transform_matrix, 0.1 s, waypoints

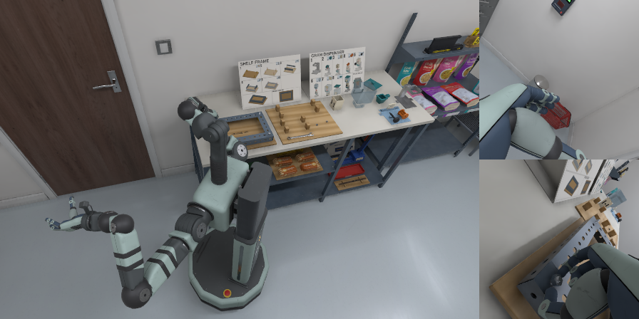R 344 -497 885, -1 1 -100, -69 -73 0, 11, tips 15 23 91, 14 56 92, 6 38 54, -8 36 48. L 463 396 1181, 93 -38 -5, -34 -88 34, 81, tips 13 10 103, 18 -89 104, 3 -89 105, -11 -90 102. Base. Camera -263 628 2081, 22 -60 -77, -92 -39 4
right matrix: 0.726 -0.688 -0.012 0.344 -0.688 -0.726 0.010 -0.497 -0.016 0.001 -1.000 0.885; gripper: 0.011; thumb: 0.015 0.023 0.091; index: 0.014 0.056 0.092; middle: 0.006 0.038 0.054; ring: -0.008 0.036 0.048
left matrix: 0.167 -0.341 0.925 0.463 0.295 -0.878 -0.377 0.396 0.941 0.336 -0.046 1.181; gripper: 0.081; thumb: 0.013 0.010 0.103; index: 0.018 -0.089 0.104; middle: 0.003 -0.089 0.105; ring: -0.011 -0.090 0.102
base: 0.000 0.000 0.000

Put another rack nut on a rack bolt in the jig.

right matrix: 0.966 -0.257 -0.009 0.344 -0.257 -0.966 0.005 -0.497 -0.010 -0.003 -1.000 0.885; gripper: 0.013; thumb: 0.014 0.022 0.090; index: 0.014 0.059 0.091; middle: 0.006 0.037 0.061; ring: -0.008 0.034 0.054
left matrix: 0.171 -0.352 0.920 0.463 0.294 -0.873 -0.388 0.396 0.940 0.337 -0.046 1.181
